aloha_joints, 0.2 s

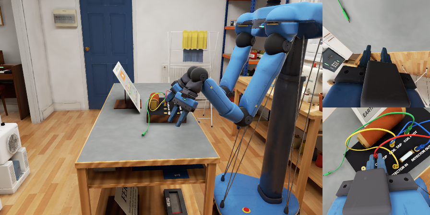R joints -40 24 102 -40 -105 53, 564 4 112, 58 -33 -74, -51 -86 -2, 11. L joints 17 17 120 0 -109 -140, 550 359 112, 46 14 -88, -76 57 -31, 31. Torso joints 589. Base. Camera 622 1337 493, -1 -95 -31, -100 1 1
[0.296, 0.304, 2.099, 0.002, -1.905, -2.443, 0.34, -0.692, 0.425, 1.786, -0.704, -1.826, 0.918, 0.11, 0.589, 0.000, 0.000, 0.000]

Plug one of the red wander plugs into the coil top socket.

[0.297, 0.304, 2.100, 0.002, -1.905, -2.444, 0.34, -0.680, 0.412, 1.763, -0.692, -1.788, 0.939, 0.00, 0.589, 0.000, 0.000, 0.000]
